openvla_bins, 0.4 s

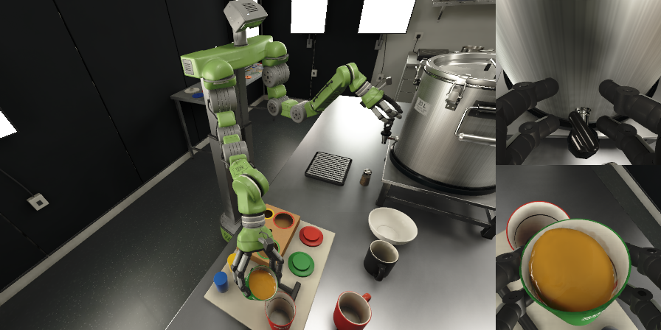R 28 306 580, 8 100 -1, -91 7 -40, 68, tips 18 -44 147, 18 40 147, -18 38 147, -18 -41 147. L 587 -195 896, 75 67 -2, -51 55 -66, 33, tips 18 25 146, 18 -25 147, -18 -25 147, -18 25 147. Base. Camera 751, -8 -79 -60

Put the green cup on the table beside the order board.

129 127 127 139 118 140 108 128 128 128 128 128 128 128 128 128 128 128 128 128 128 128 128 128 128 68 128 128 128 128 128 128 128 128 128 128 128 128 128 128 128
